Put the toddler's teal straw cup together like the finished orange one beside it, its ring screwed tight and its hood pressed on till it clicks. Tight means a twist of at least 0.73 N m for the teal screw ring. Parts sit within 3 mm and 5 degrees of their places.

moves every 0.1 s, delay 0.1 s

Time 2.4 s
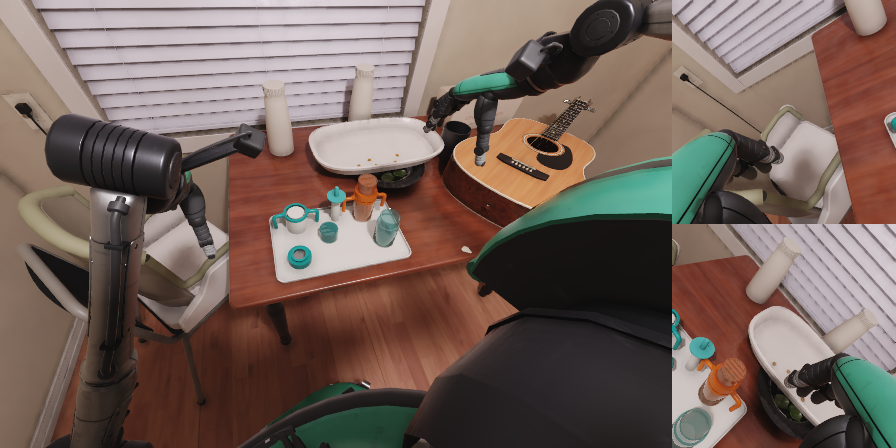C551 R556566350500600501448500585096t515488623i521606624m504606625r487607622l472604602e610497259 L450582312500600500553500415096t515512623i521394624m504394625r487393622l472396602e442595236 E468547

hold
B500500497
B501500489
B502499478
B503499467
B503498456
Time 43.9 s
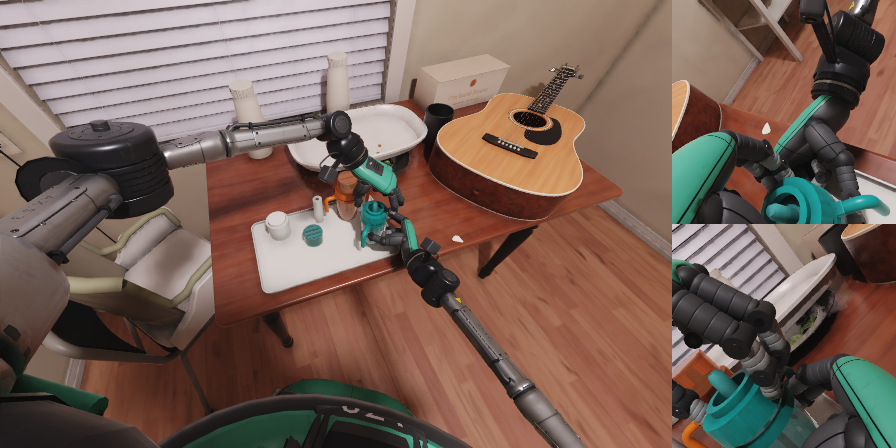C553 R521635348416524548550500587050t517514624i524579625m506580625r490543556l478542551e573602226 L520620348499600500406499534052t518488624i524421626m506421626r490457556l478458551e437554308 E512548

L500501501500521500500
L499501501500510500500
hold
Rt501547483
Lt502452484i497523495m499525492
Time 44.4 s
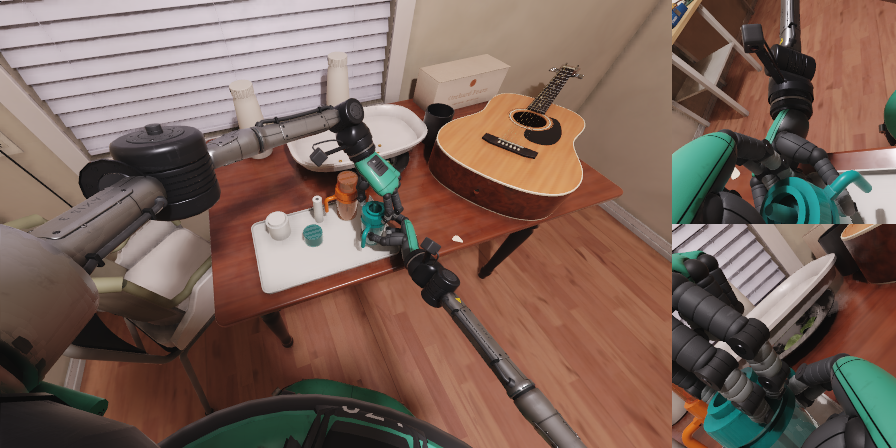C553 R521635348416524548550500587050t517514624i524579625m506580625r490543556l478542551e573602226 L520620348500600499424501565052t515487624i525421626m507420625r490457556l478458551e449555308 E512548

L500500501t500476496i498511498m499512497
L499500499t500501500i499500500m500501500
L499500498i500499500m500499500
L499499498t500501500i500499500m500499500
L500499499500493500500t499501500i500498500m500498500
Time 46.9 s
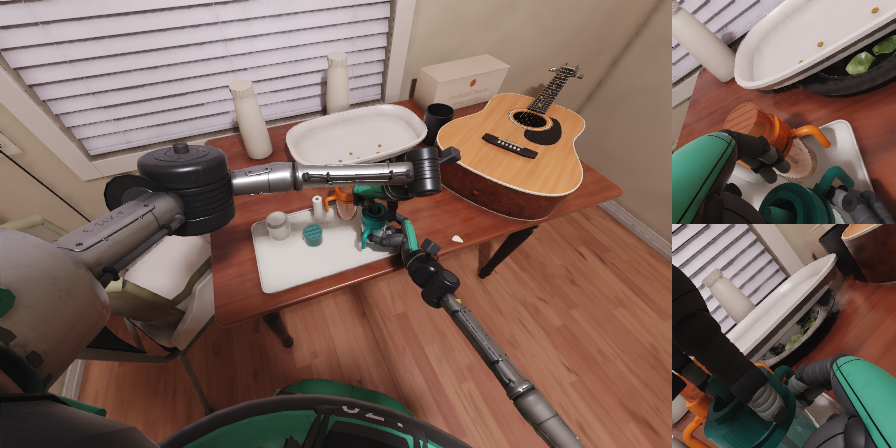C553 R521635347416524548549500587050t514514624i524578625m506580625r490543556l478542551e573602226 L521619348501600501566500425077t515499624i524407626m507408626r490460566l478461559e453560306 E512548

L498501498498460502500
L499501498499474502500e525496493
L499500499500488501500
hold
hold
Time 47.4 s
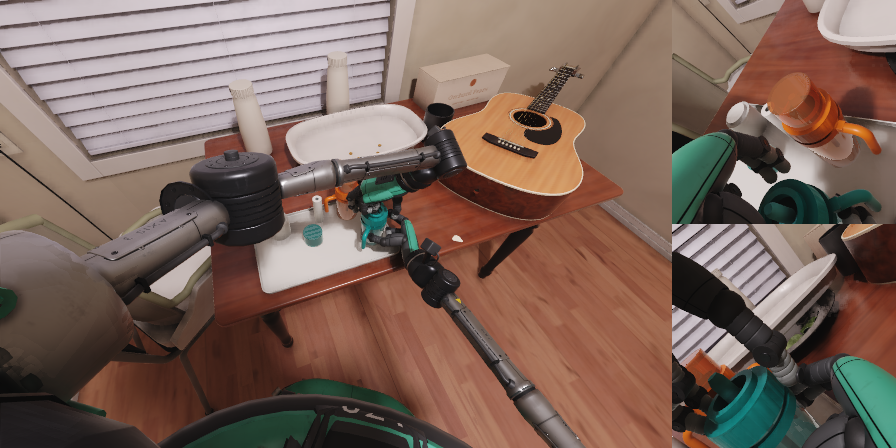C553 R521635347416524548549500587050t515514624i524579625m506580625r490543556l478542551e573602226 L520619348500600500595500468077t515499624i524407626m507408626r490460566l478461559e470559302 E512548

hold
Lt500495500i500503500m500504500
Lt500490500i500509500m500510500
Lt500488500i500511500m500512500
Lt500489500i500511500m500512500
Lt500489500i500511500m500513500
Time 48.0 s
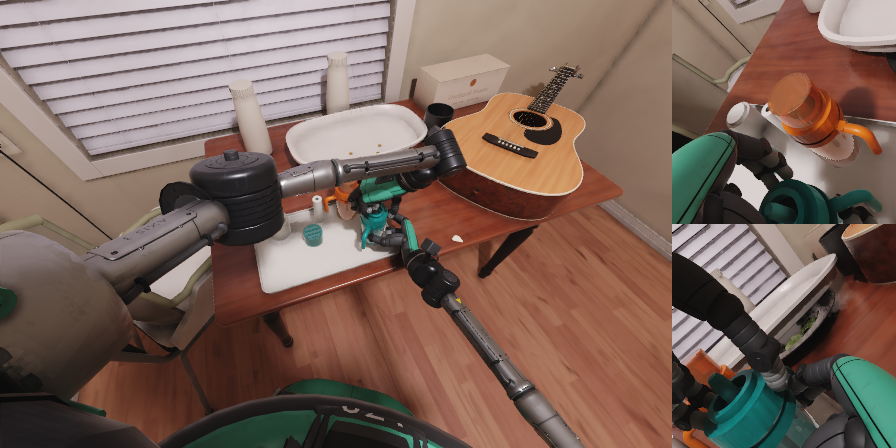C553 R521635347416524548549500587050t515514624i524579625m506580625r490543556l478542551e573602226 L520619348500600500595500467057t515490624i524417626m507418626r490460566l478461559e470559302 E512548

Lt500502500i500512500m500500499
Lt501486498i499505499m499507497r500500499l501500499
Lt502466493i498512497m499514495r500500497l501500498
Lt504450484i497520495m499522493l501500497
Rt506548483 Li498522495m500523493r500500497
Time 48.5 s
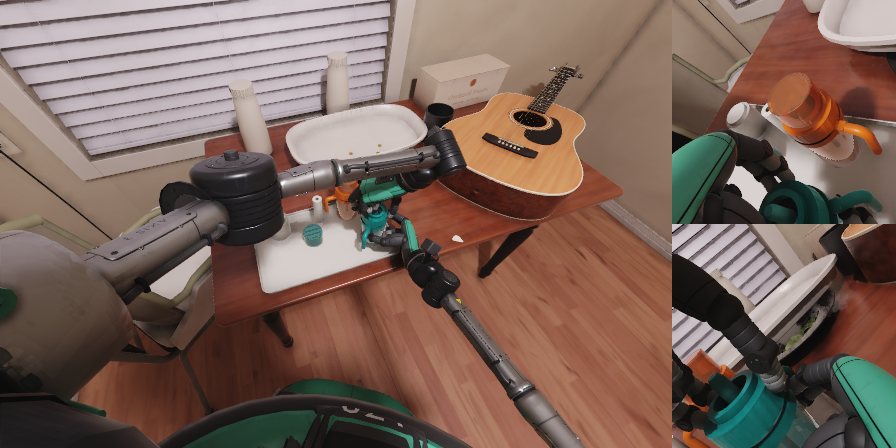C553 R521635347416524548549500587050t515514624i524578625m506580625r490543556l478542551e573602226 L520619348500600500595500467053t515488624i524421625m506420625r490460564l479461558e470559302 E512548

L500500499500504500500t505451483i498525494m500526492r500500497l500500498
L501500500500513500500r500500497l500500498
L501499500500526499500t504452483r500500497l500499498
L501499500501541499500
L501499499501551499500r500499497l500499498e454492513
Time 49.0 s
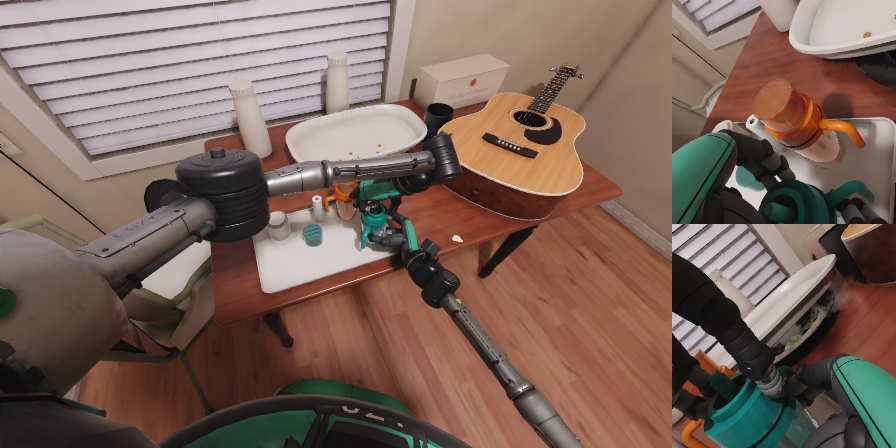C553 R521635347416524548550500587050t516514624i524579625m506579625r490543556l478542551e573602226 L520619348500600500583500445052t516487624i525421625m506420625r490460560l479460554e465560303 E512548

L501499499501555500500
L501499499501555500500
L501499499501555499500r500499498l500499498e451486504
L501499499500555499500
L500498499500555499500
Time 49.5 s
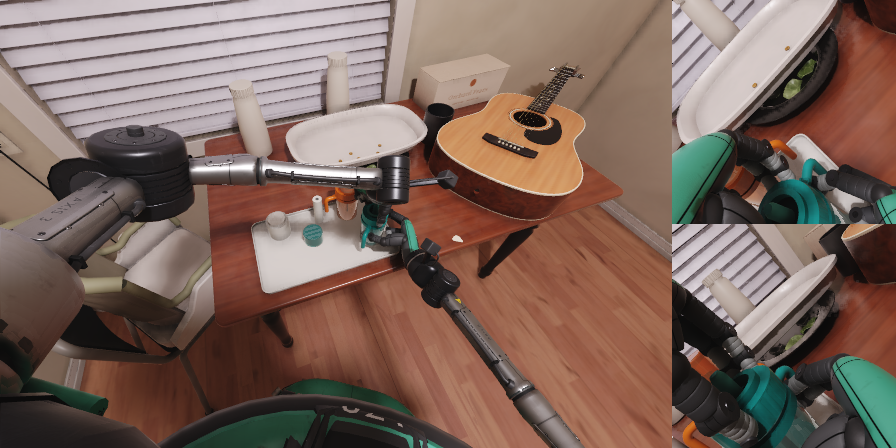C553 R521635347416524548550500587050t516514624i524579625m506579625r490543556l478542551e573602226 L521620348499600500501500400052t516487624i525421625m506420625r490459557l478459552e441555308 E512548

L499498499501555499500r499498499e463485497
L499498499501554498500
L500499500501551498500e485477501
L500498502501543498500
L500497503501536498500
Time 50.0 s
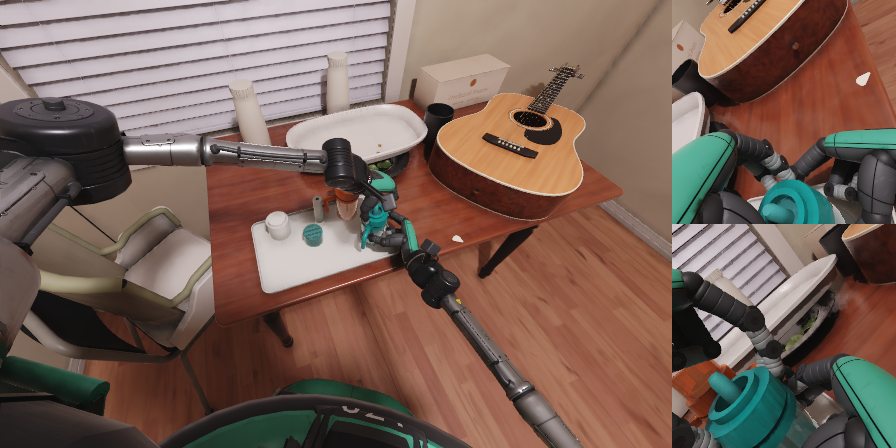C553 R521635347416524548550499587050t516514624i524578625m506579625r490543556l478542551e573602225 L520621346498600500420499441052t515487624i525421625m506420625r490457556l478458551e425546307 E512548

L500498503500532499500
L500499503501533500500
L500499502501535499500e509528497
L500500501500537499500
L499501501499543500500
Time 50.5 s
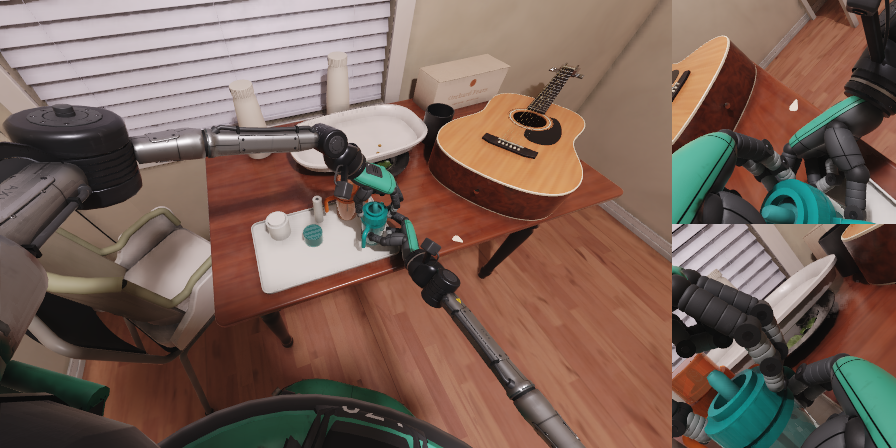C553 R521635347416524548550500587050t517514624i524579625m506579625r490543556l478542551e573602226 L520620347499600500400499498052t516487624i525421625m507420625r490457556l478458551e427548308 E512548

Rt502548483i497474494m500475492 L499501501500549500500
L500501500500544500500t501452483
L500501499500532500500
L500501499499517501500
L499501500499507501500
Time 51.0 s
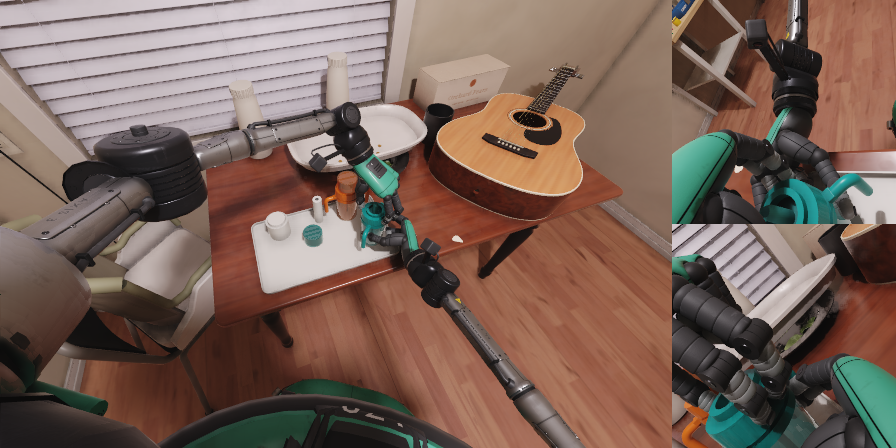C553 R521636347416524548550500587050t517514624i523579625m507579625r490543556l478542551e573602226 L520620347501600501422500562052t516487624i525421625m507420625r490457556l478458551e444555308 E512548

hold
hold
L500500499t501460489i497520496m499521494
L499499499t500484498i499508499m500508499
L499499499t500501500i500499500m500499500
L500499499500498500500t500501500
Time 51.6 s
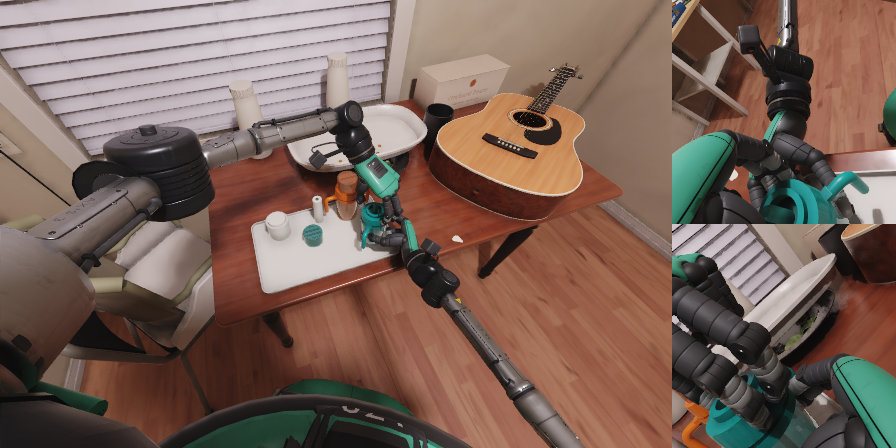C553 R521635347416524548550500587050t516514624i523579625m507579625r490543556l478542551e573602226 L520620347500600500424500565053t516488624i524421625m506420626r490457556l478458551e446555308 E512548

L500499499500489500500t500501500i500498500m500499500
L500499500500478500500t500501500i500498500m500498500
L500499501500463500500t500504499i500495500m500495500r500501501l500500501e460498497
L501499500500453499500t500509499i499490500m500489499r500502504l500502504
L501498499500453499500t500510500i499487500m500488500l500501503
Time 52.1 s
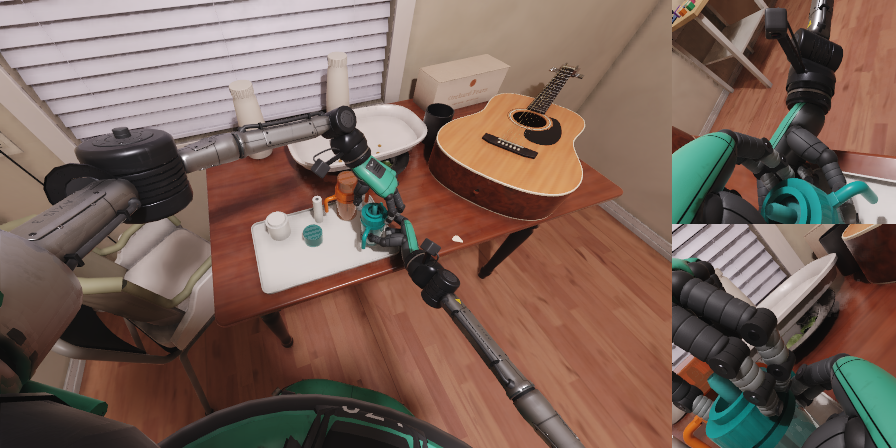C553 R520635347416524548549500587050t515514624i523579625m507579625r490543556l478542551e573602226 L520620347499600500408499539060t516491624i525417625m507416626r490457556l478458551e437555307 E512548

L502498499499459499500t499506500i499493500m500493500r500501507l501502505e474483498
L502498499499462499500t499501500i500499500m499500500l501500503
L502499499499463499500i500502500m500503500l500500503e489488500
L502499498499464499500m500502500r500500502l500500502
L501500498499463500500r500500502
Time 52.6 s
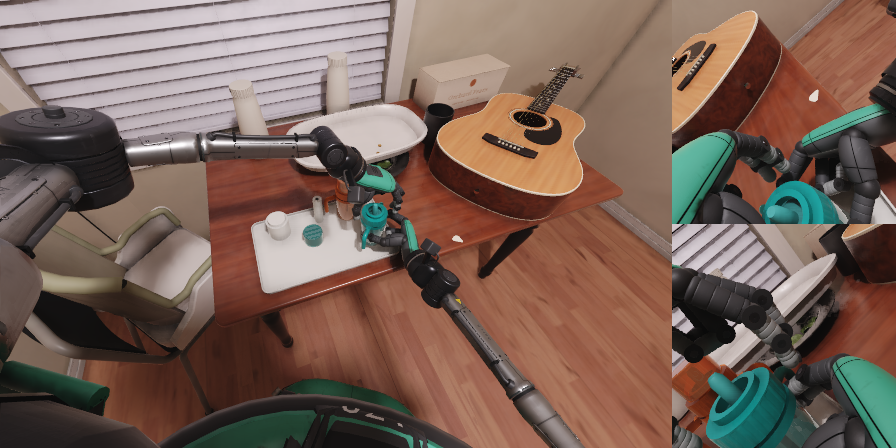C553 R521635347416524548549500587050t515514624i523578625m507579625r490543556l478542551e573602226 L520620347499600500406499465078t515500624i524407626m506407625r490459564l478460557e424548307 E512548

L501499500499458500500
L502500501500452500500l501500501
L502500502500448500500e524516502
L501500502500445501500r500501501
L500501502499444501500l500501501e544513503
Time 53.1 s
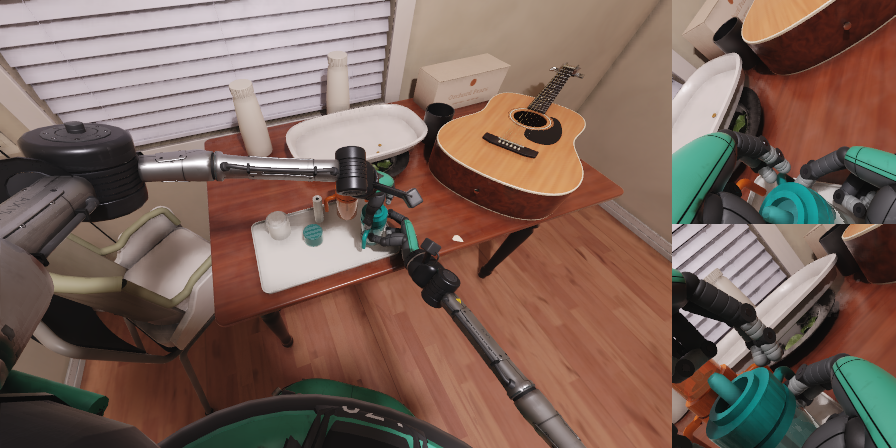C553 R521635347416524548549500587050t515514624i523578625m507579625r490543556l478542551e573602226 L521620347501600499458500409077t515499624i524408626m506407626r490459566l479460559e428553307 E512548

L500501501499444501500
L499501501499444502500
L498501500498444502500e553512494
L498502500498444502500
L498502500499445502500
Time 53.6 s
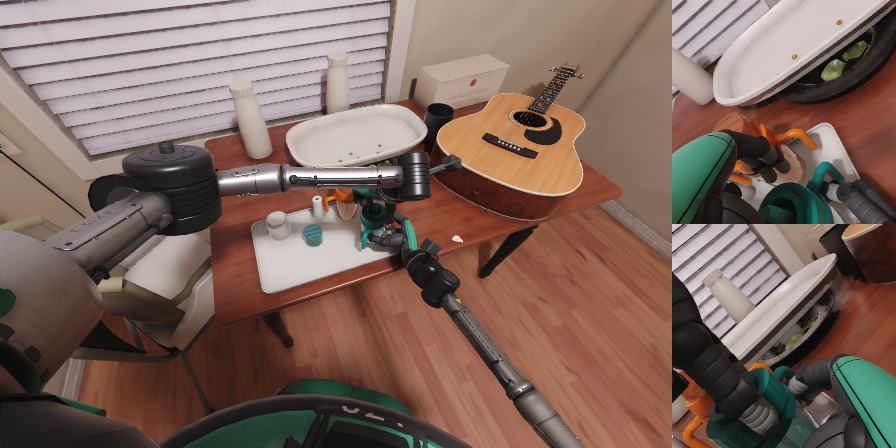C553 R521635347416524548549500587050t515514624i523578625m507579625r490543556l478542551e573602226 L521620348501600500552500415077t515499624i524408626m506407626r490460567l478461560e451560306 E512548

L498502498499455501500
L498501497499468501500e530496492
L498500498499483501500
L499499499499493501500
hold
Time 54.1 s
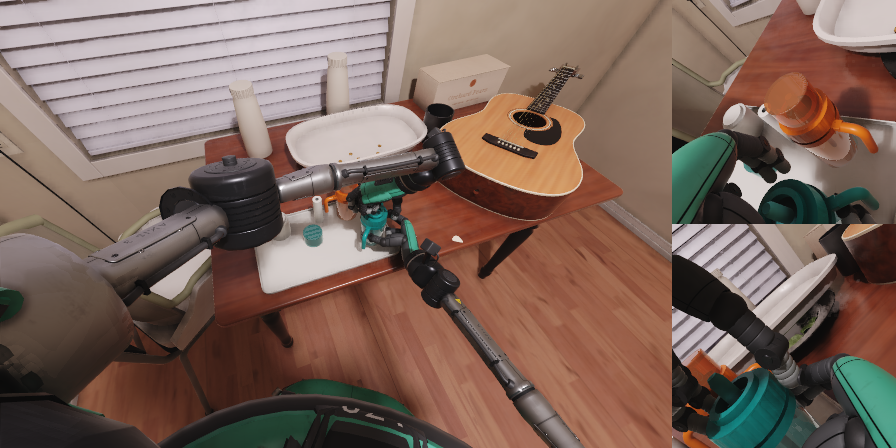C553 R521635347416524548549500587050t515514624i523578625m507579625r490543556l478542551e573602226 L520620348500600500594500466077t515499624i524408626m506407626r490460567l478461560e469561301 E512548

hold
Lt500496501i500502500m500502500
L500500500t500490501i500507500m500508500
Lt500487500i500511500m500512500e499496503
Lt500490500i500511500m500512500
Lt500491500i500512500m500512500
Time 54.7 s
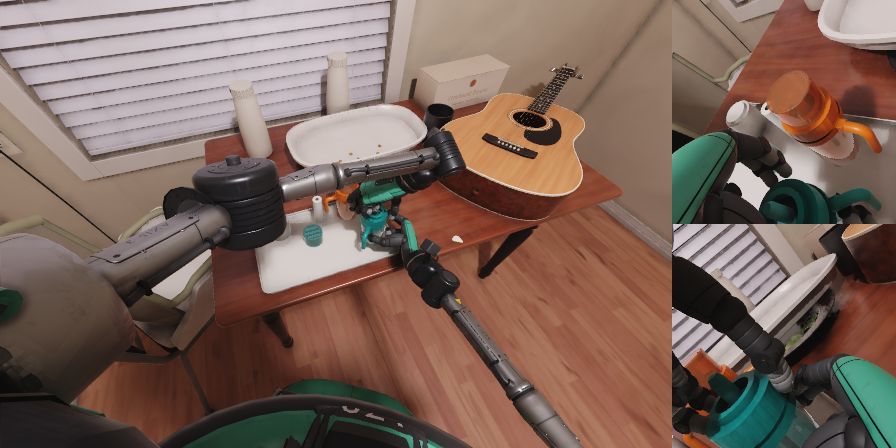C553 R521635347416524548549500587050t515514624i523578625m507579625r490543556l478542551e573602226 L520620348500600500595500468061t515491625i524415626m506415626r490460567l478461560e470560301 E512548

Lt500501500i500501500m500501500
Lt501483498i499505499m500507498r500499498l501499498
Lt503464492i498513498m500515495r500500497
L500500500500501500500t504451484i498523495m499523492l501500497
L501500500500509500500r500500497l501500497e492497503
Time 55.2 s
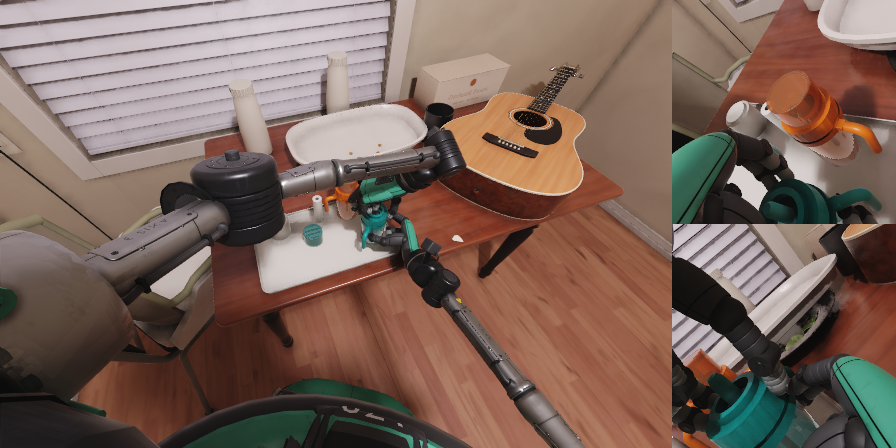C553 R521635347416524548549500587050t515514624i523578625m507579625r490543556l478542551e573602226 L520620348500600500595500468054t515488624i524420625m506419626r490460565l479460558e470559302 E512548

L501499500501519499500t504452483i498526494m499526491r500500497
L501499500501532499500m500526492r500500497l501500498
L501500500501543500500r500500497l500500498e462494512
L501500499500549500500
L501500499500550499500r500499497l500500498
